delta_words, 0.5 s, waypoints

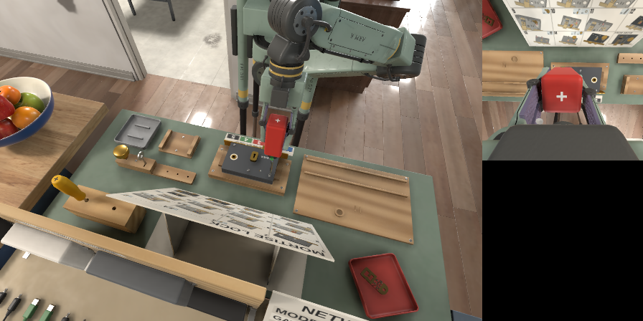R 70 454 359, -5 96 -26, -96 2 27, 41. Base. Camera 687, -2 84 54, 100 2 0

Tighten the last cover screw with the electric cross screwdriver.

R left 1 down 13 away 2 close 11 B500500500
